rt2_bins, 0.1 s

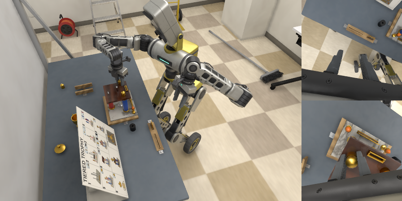R 355 -146 168, 0 0 -100, -20 98 0, 25. L 333 288 293, 29 -9 -95, -29 -96 0, 42. Base. Camera 943 732 1106, -47 -49 -73, -69 72 -4

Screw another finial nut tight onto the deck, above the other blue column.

0 128 128 128 128 128 86 254 128 128 128 128 128 128 158 128 128 128
